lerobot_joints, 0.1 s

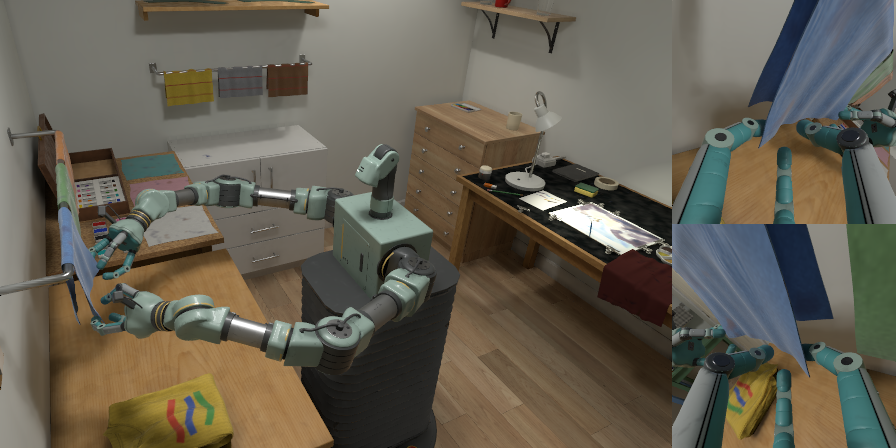R joints 96 31 -79 65 -78 38 -63, 766 -87 1101, 65 70 -28, 20 -52 -83, 29, tips 0 -22 146, 21 12 146, -18 11 147. L joints 98 32 -84 65 -71 35 -65, 767 97 1106, 66 -70 -27, -20 -51 84, 33, tips 0 25 146, 21 -12 146, -21 -11 147. Torso joints 239. Base. Camera 720 1030 1822, -41 -76 -50, -89 45 4
{"right_j1.pos": 95.7, "right_j2.pos": 31.1, "right_j3.pos": -79.2, "right_j4.pos": 65.1, "right_j5.pos": -78.4, "right_j6.pos": 38.2, "right_j7.pos": -63.1, "right_grip.pos": 20, "right_thumb_x.pos": 0.0, "right_thumb_y.pos": -21.9, "right_thumb_z.pos": 146.5, "right_index_x.pos": 21.1, "right_index_y.pos": 12.3, "right_index_z.pos": 146.3, "right_middle_x.pos": -18.4, "right_middle_y.pos": 10.7, "right_middle_z.pos": 146.9, "left_j1.pos": 98.2, "left_j2.pos": 32.3, "left_j3.pos": -84.2, "left_j4.pos": 65.1, "left_j5.pos": -71.4, "left_j6.pos": 35.1, "left_j7.pos": -65.1, "left_grip.pos": 23, "left_thumb_x.pos": 0.0, "left_thumb_y.pos": 24.8, "left_thumb_z.pos": 146.2, "left_index_x.pos": 21.3, "left_index_y.pos": -12.3, "left_index_z.pos": 146.3, "left_middle_x.pos": -20.6, "left_middle_y.pos": -11.5, "left_middle_z.pos": 146.7, "t1.pos": 238.5, "forward.pos": 0.0, "left.pos": 0.0, "turn_left.pos": 0.0}

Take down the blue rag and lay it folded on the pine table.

{"right_j1.pos": 95.5, "right_j2.pos": 30.9, "right_j3.pos": -78.7, "right_j4.pos": 64.0, "right_j5.pos": -77.8, "right_j6.pos": 39.0, "right_j7.pos": -64.7, "right_grip.pos": 14, "right_thumb_x.pos": 0.0, "right_thumb_y.pos": -16.9, "right_thumb_z.pos": 146.5, "right_index_x.pos": 17.1, "right_index_y.pos": 10.3, "right_index_z.pos": 146.3, "right_middle_x.pos": -13.4, "right_middle_y.pos": 7.8, "right_middle_z.pos": 146.9, "left_j1.pos": 98.1, "left_j2.pos": 31.8, "left_j3.pos": -83.5, "left_j4.pos": 63.6, "left_j5.pos": -70.8, "left_j6.pos": 36.2, "left_j7.pos": -66.8, "left_grip.pos": 17, "left_thumb_x.pos": 0.0, "left_thumb_y.pos": 20.8, "left_thumb_z.pos": 146.2, "left_index_x.pos": 17.2, "left_index_y.pos": -10.3, "left_index_z.pos": 146.3, "left_middle_x.pos": -15.6, "left_middle_y.pos": -9.5, "left_middle_z.pos": 146.7, "t1.pos": 238.5, "forward.pos": 0.0, "left.pos": 0.0, "turn_left.pos": 0.0}
